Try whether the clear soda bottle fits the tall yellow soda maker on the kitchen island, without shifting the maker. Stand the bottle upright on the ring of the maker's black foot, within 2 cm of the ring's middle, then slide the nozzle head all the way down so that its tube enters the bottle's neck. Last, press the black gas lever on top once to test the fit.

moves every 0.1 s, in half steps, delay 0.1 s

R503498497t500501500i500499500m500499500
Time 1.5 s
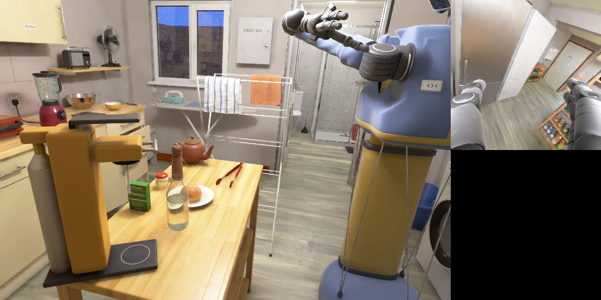C520 R602485483549524416425462446152t500408677i515590678m485590678e598459663

R495502488501502503500t500509500i500491500m500491500e488512498
R485510474502506507500t500512500i500488500m500488500e476510490
R472520455502510513500t500511499i500489499m500489499
R461528439505516518500t500509499i500496499m500496499
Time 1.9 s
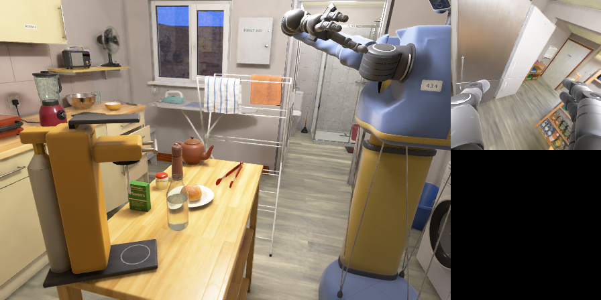C520 R598487478544527415425458448136t500420677i515578678m485578678e593459660

R452536426506520521500i500496500m500496500
R450542419505520523500t500498501
R448546418504522520500t500507503i500488502m500488502
R446548420503524518500t500501500i500499500m500499500
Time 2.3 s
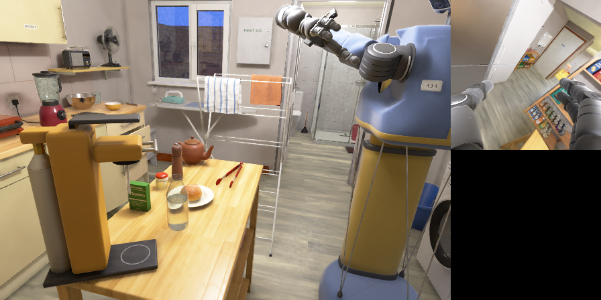C520 R586497461528535411426449457128t500423678i515573679m485573679e581450647

R447550422501524515500t500510501i500493501m500493501
R449552423500524515500t500498498i500504499m500504499
R451552423498526512500t500503500i500497500m500497500e428512422
R453554424495528509500t500495499i500504499m500504499e426524424
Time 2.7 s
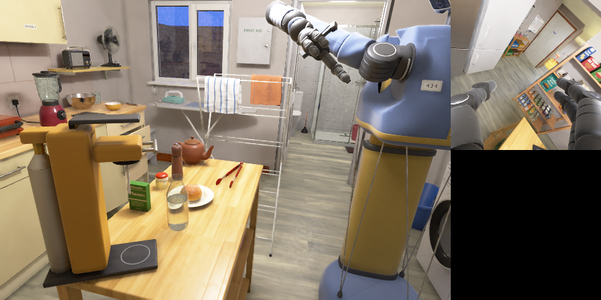C520 R574508445509537408425441469120t500428677i515571679m485571679e565451630

R454558427493530508500
R454560427492530506500
R454562428490532505500
R454564433487536502500
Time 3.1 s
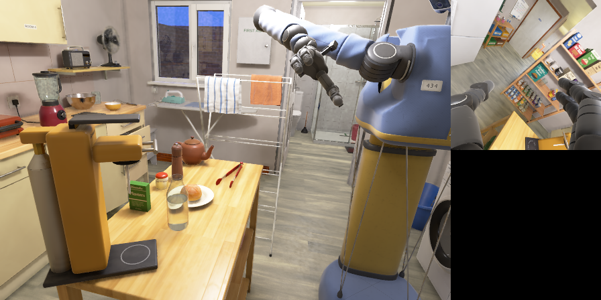C520 R562522428488532406423437489126t500425677i515573678m485573678e548463612

R457562438485536501500
R459560443484536499500
R461556450482536496500
R461552458482536496500
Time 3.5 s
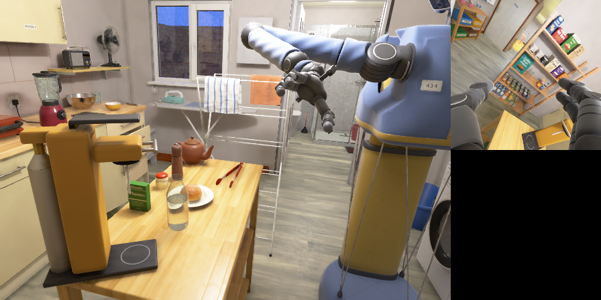C520 R551535416464522409423438515126t500425677i515573678m485573678e535485593

R465548466482536496500
R467544473483534495500
R471540480485532495500
R471536486485530493500
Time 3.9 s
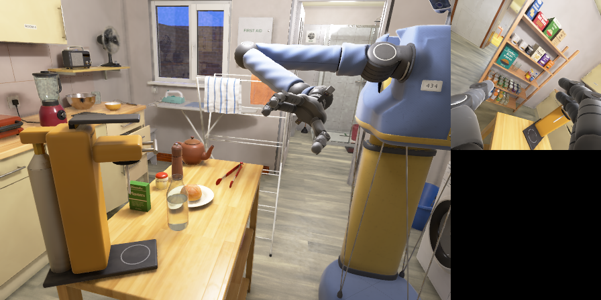C520 R543545409444513418428444540126t500425677i515573678m485573678e529507576

R471532491485528493500
R470528495485526493500
R468528500486526491500
R467528504487528489500
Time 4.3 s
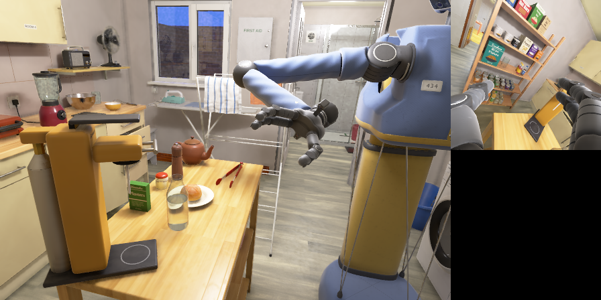C520 R536552408431510428433453557126t500425677i515573678m485573678e529527561

R471526505488526490500
R475520507490522491500
R481512507494518494500e519574460
R487508508496514494500e522576476
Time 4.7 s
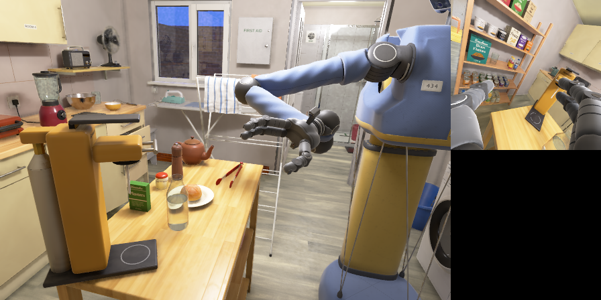C520 R530557409422511438439461569126t500425677i515573678m485573678e532542550

R494506506495512496500e525580489
R494504506495510496500e532588500
R491504508497510497500e538598506
R488504511497510497500e544600508
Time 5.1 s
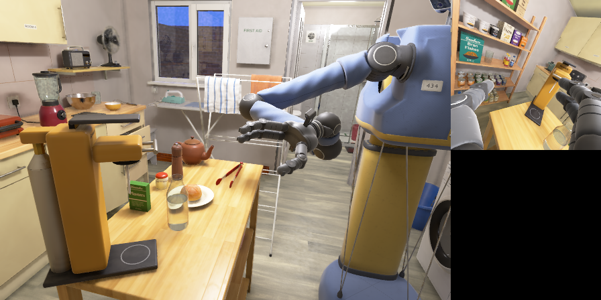C520 R527559410419513443442465574126t500425677i515573678m485573678e539561549

R486506512496512494500e554608502
R482508515494514492500e569618495
R482510517495514490500e582624486
R479510519493516489500e589622478
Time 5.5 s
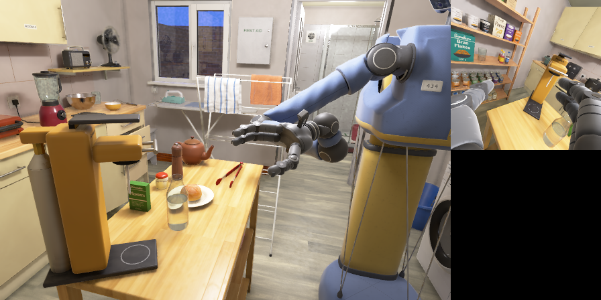C520 R523562413416517449446471579126t500425677i515573678m485573678e553586547

R477510520494516487500e595614465
R476508522495516488500e601604454
R478508522495516488500e604596445
R478508522495516488500e605584435
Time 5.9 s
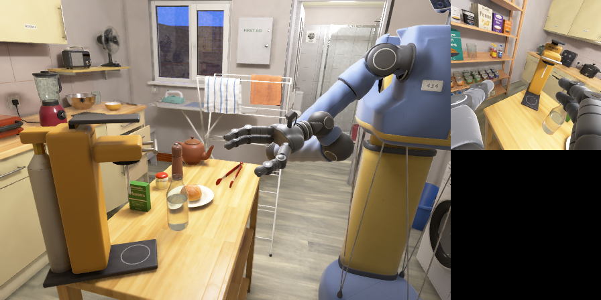C520 R516565417413524458453479586126t500425677i515573678m485573678e575610538

R478508524496514486500e607574423
R478506524496514486500e610562411
R478504524496514486500e613548397
R476504524497514484500e612532385
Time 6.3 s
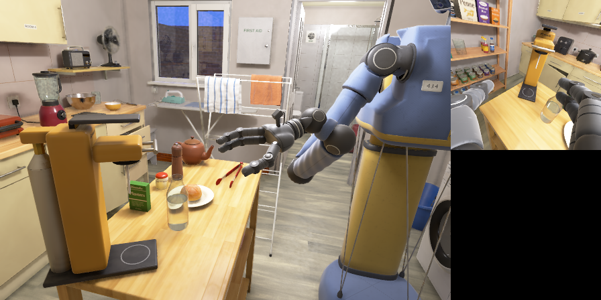C520 R510568423412534465459486590126t500425677i515573678m485573678e599624520

R475504526497514484500e607516375
R474504528497514484500e606498364
R474504529497516482500e604476346
R474502529498516480500e594452337
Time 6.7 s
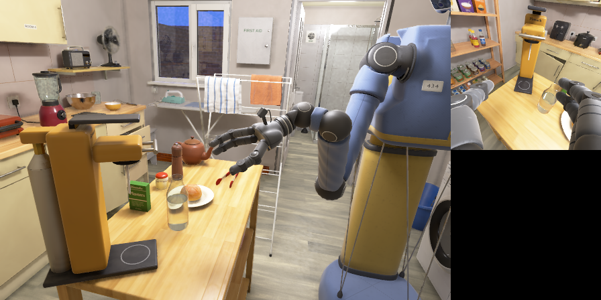C520 R504571430415545473466493594126t500425677i515573678m485573678e622624491

R474502529500514481500e576434342
R472502529499514483500e556420356
R478498522499512485500e536428388
R487494515499508489500e518442424
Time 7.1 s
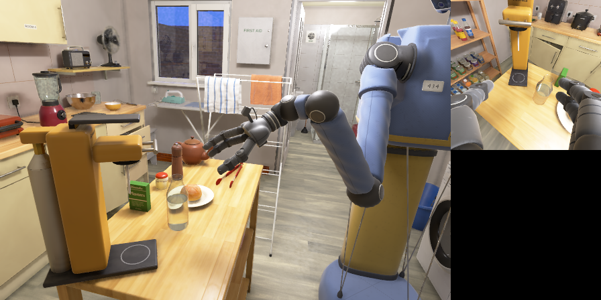C520 R498574436420556479474499596126t500425677i515573678m485573678e636610462

R493490508e505466459
hold
R501490503
hold
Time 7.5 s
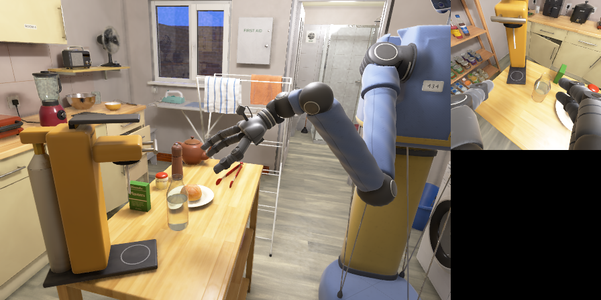C520 R497574437421558480475499597126t500425677i515573678m485573678e637605456

hold
R504494501
hold
R505490504
R505490504e501492492
R505492504e502494492
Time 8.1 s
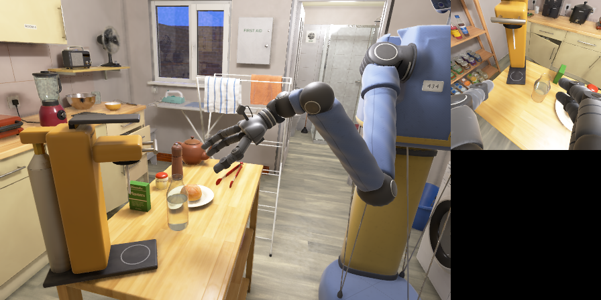C520 R497573437421558481476499597126t500425677i515573678m485573678e637605455

Re500498500
hold
hold
R498510508t500511500i500492500m500492500e512498495
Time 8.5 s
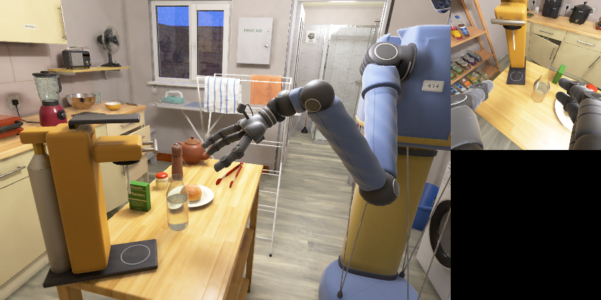C520 R497573437421558481476499597126t500425677i515573678m485573678e638604455

R491524514501500498500t500505500i500498500m500498500e528494486
R486542523501498498500t500513501i500492501m500492501e536494484
R479556533t500503500i500495500m500495500e539500489
R475570538501498498500t500505500i500496500m500496500e525522514
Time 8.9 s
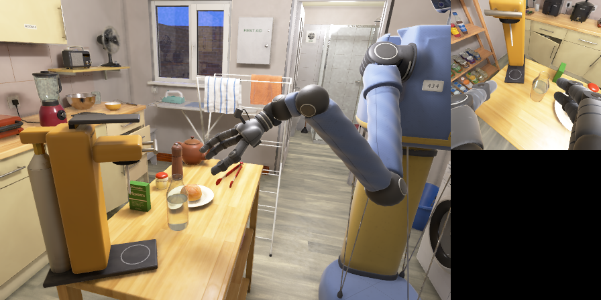C520 R494581440422559480474499597111t500434677i515568679m485568679e645603451

R472576541501498498500t500497499i500496499m500496499e507540542
R472574541499498497500t500499500i500497500m500497500
R476566536t500500499
R482552530500498500500t500505500i500495500m500495500
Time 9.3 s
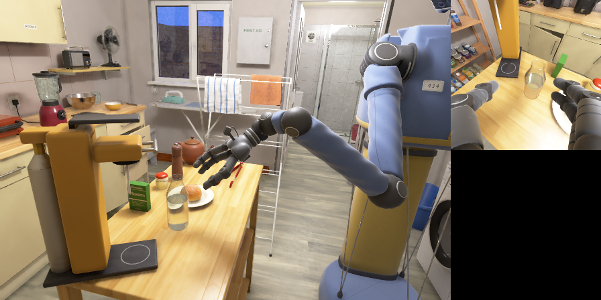C520 R487597448424561478473500596106t500434677i515563678m485563678e646610460

R486540523t500515500i500487500m500487500
R490528518500498500500t500502500i500498500m500498500
R494518513t500497500i500504500m500504500
R499508508i500507500m500507500
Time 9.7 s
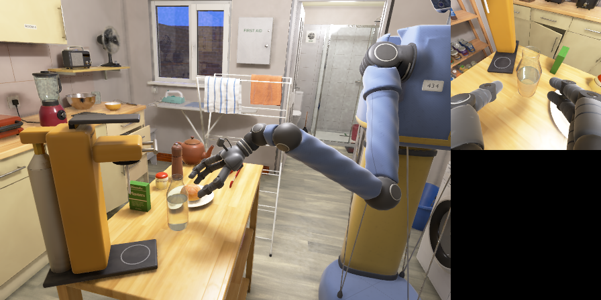C520 R484606453424561477471500596091t500442677i515556678m485556678e647614464

R503500503
hold
hold
R492504499
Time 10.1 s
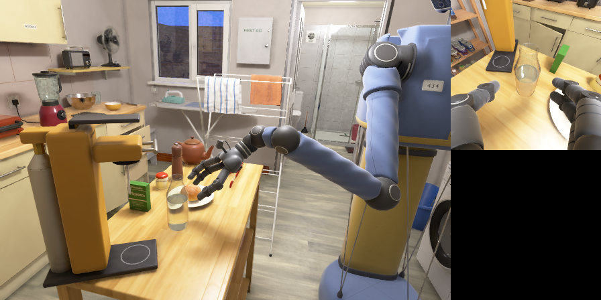C520 R484607453424561477471500596101t500437677i515561678m485561678e647615464

R478516495
R467528492
R462536488t500506500i500496500m500496500
R460536487t500507500i500490500m500490500
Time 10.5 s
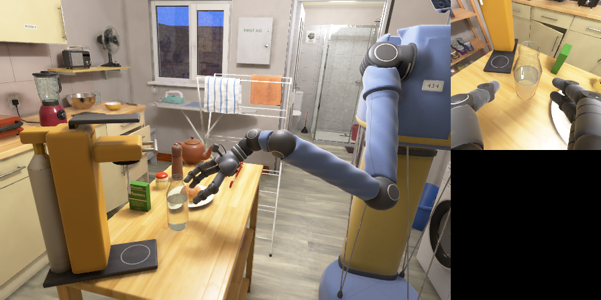C520 R478612452424561478471500596101t500437677i515561678m485561678e645614465

R463532490
R469524492t500502500i500495500m500495500
R477520493i500497500m500497500
R483514495
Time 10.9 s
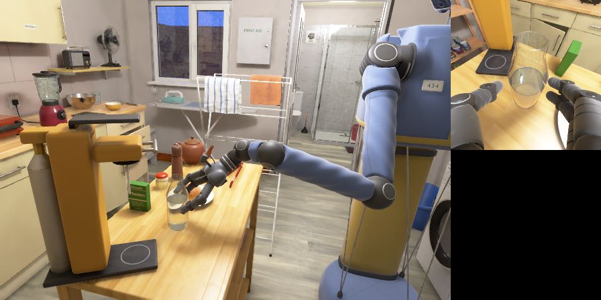C520 R470620449424561477471500596087t500443677i515552678m485552678e642613464

R489508496t500502500
R496502501t500504500
R501498503t500502500i500498500m500498500
Rt500507500i500494500m500494500
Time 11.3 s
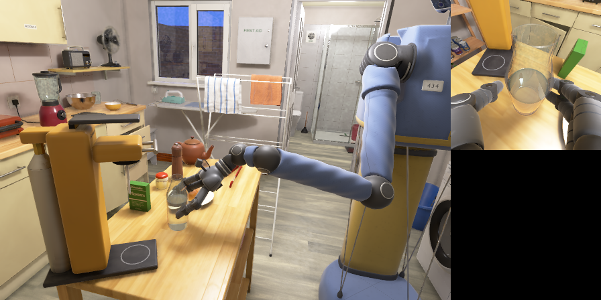C520 R467622448424561477471500596083t500445677i515551678m485551678e641613464

Rt500505500i500496500m500496500
Ri500495500m500495500
Rt500505500i500495500m500495500
Rt500505500i500495500m500495500
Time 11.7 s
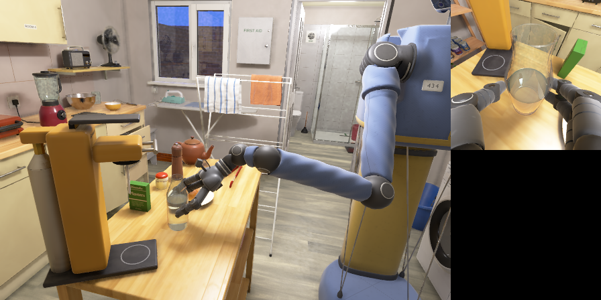C520 R467622448424561477471500596073t500450677i515546678m485547678e641613464

Rt500505500i500495500m500501500
Rt500505500i500501500m500501500
Rt500505500
Rt500503499i500497499m500497499
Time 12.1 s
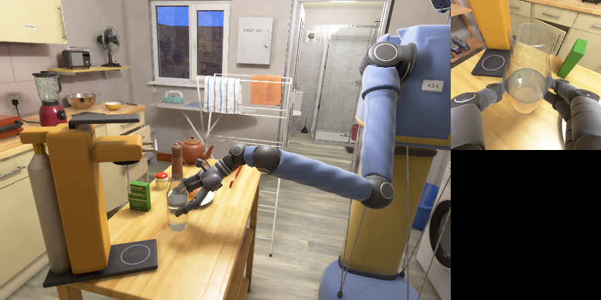C520 R467622448424561477471500596067t500456677i515544678m485546678e641613464

Rt500510498i500488499m500490499
Rt500518496i500481497m500483498
Rt500521494i500481496m500482497
Rt500523494i500481496m500482497
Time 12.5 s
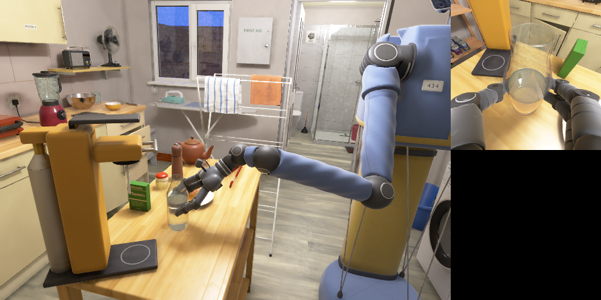C520 R467622448424561477471500596062t500457677i515542678m485543678e641613464

hold
hold
R502482501
R500466500
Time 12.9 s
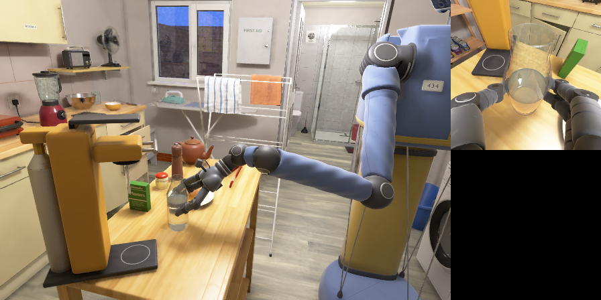C520 R467622448424561477471500596062t500458676i515541678m485543678e641613464

R495452490
R489446475500502500500
R484460464
R481480460500502500500
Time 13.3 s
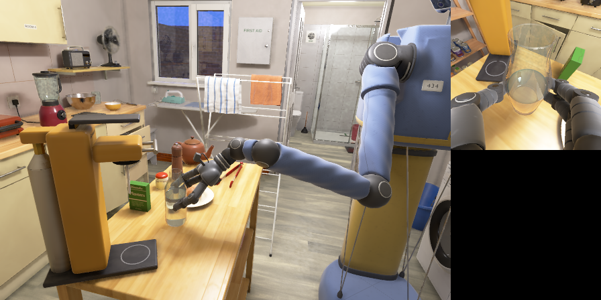C520 R465613444424561478472500596062t500458676i515541678m485543678e636609461

R484492470500502500500
R490492480
R497492489
hold
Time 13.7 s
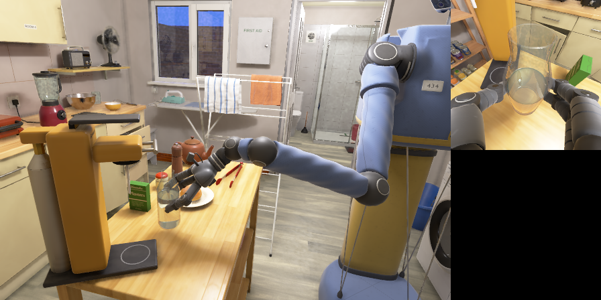C520 R461613438424561479473500596062t500458676i515541678m485543678e633607459

hold
hold
hold
hold
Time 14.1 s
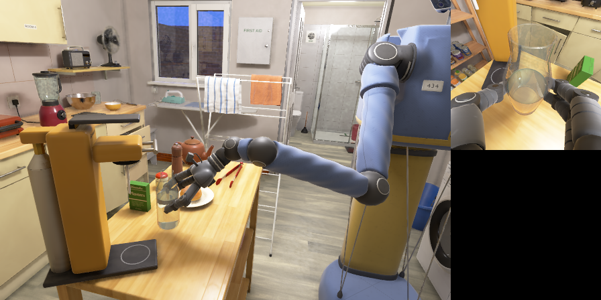C520 R461613438424561479473500596062t500458676i515541678m485543678e633607459

hold
R503496503
hold
R504494501500502500500
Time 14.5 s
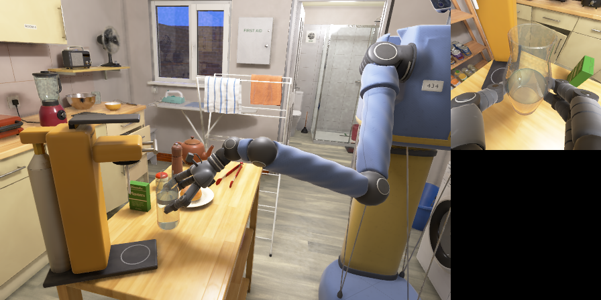C520 R461613438424561479473500596062t500458676i515541678m485543678e633607459

hold
hold
R495494490
R488494477
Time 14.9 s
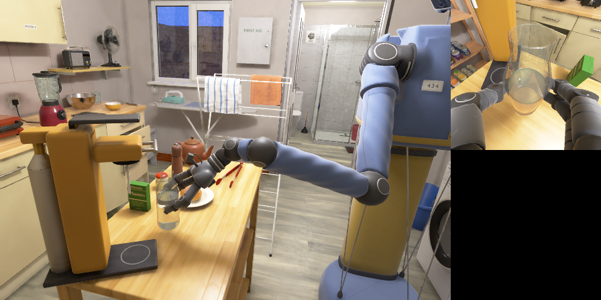C520 R461613438424561480474500597062t500458676i515541678m485543678e633606459

R480496464500502500500
R475500454
R469502446499502502500
R469506446
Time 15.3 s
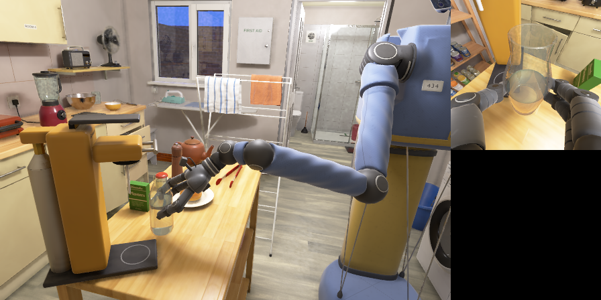C520 R456614429423561481475500597062t500458676i515541678m485543678e628601456

R472504449
R476502457
R480500464
R483496467
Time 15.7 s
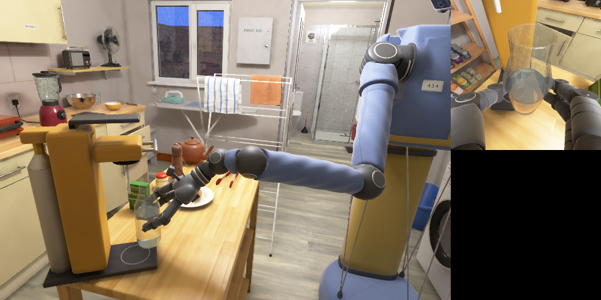C520 R449617418423561481476499597062t500458676i515541678m485543678e622596453

R484494465
R485494468
R488494473
R492496480
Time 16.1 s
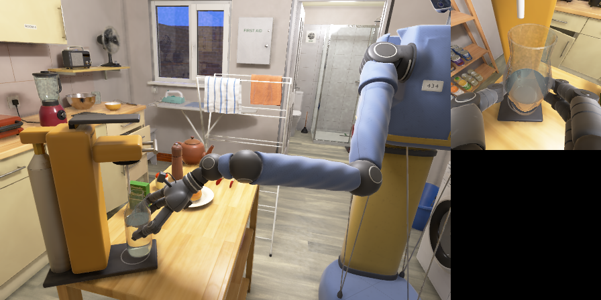C520 R444617410423561481475499597062t500458676i515541678m485543678e618592451

R497500491
R501504496
hold
hold
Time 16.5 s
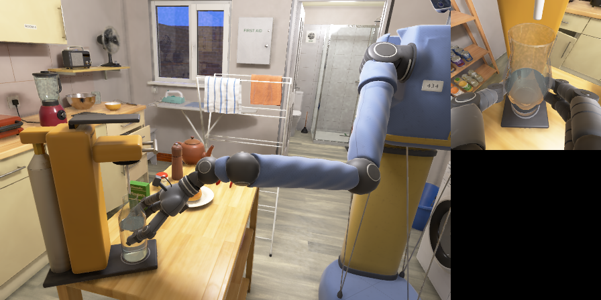C520 R443618408423561481475499597062t500458676i515541678m485543678e617591451

R504500501t500517497i500486498m500487498
R501498503t500506499i500495499m500495499
Rt500499500i500501500m500501500
R504496501t500498500i500502500m500502500
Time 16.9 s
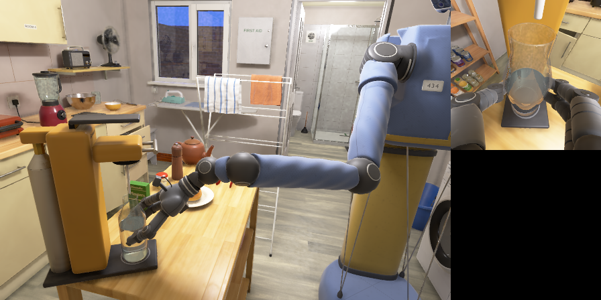C520 R443618408423561481475500597063t500457676i515542678m485543678e617591451

R504494501t500497500i500503500m500503500
Rt500496500i500504500m500504500
Rt500487500i500512500m500512500
Rm500510500
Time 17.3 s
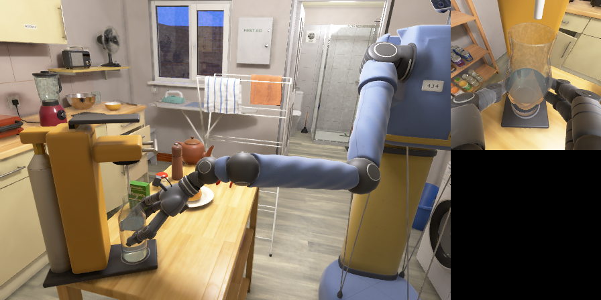C520 R443618408423561481475500597071t500453676i515546678m485547678e617591451

Rt500492500m500507500
hold
R503492503
R517486505
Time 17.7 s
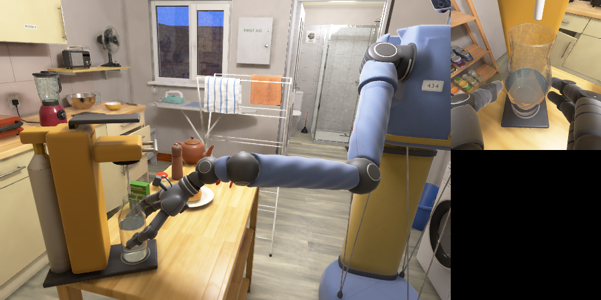C520 R443618408423561481475500597090t500443677i515555678m485556678e617591451

R533476508t500504500i500496500m500496500
R555464513t500512500i500488500m500488500
R567450519t500512500i500488500m500488500
R577442516t500512500i500488500m500488500e542514493
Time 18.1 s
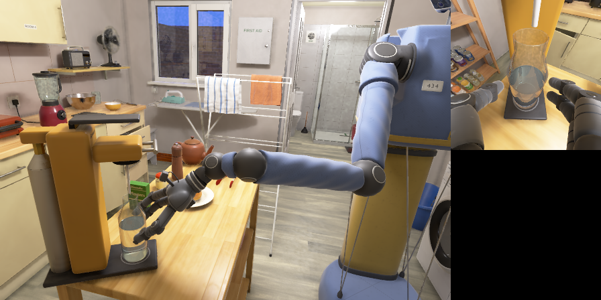C520 R452613410423561480475500597077t500450677i515549678m485549678e626594450

R575432514500502500500t500512500i500488500m500488500e538508491
R572424510t500512500i500488500m500488500
R567418507500502500500t500512500i500488500m500488500
R553408504t500503500i500497500m500497500
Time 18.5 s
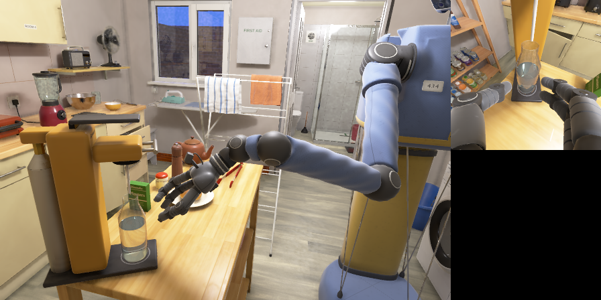C520 R467599413423560480475500597048t500464677i515535678m485535678e635595447

R539400502499500502500t500506499i500495499m500495499
R524394503t500503500i500497500m500497500
R516394503t500505500i500495500m500495500
R508390502500502500500i500496500m500496500
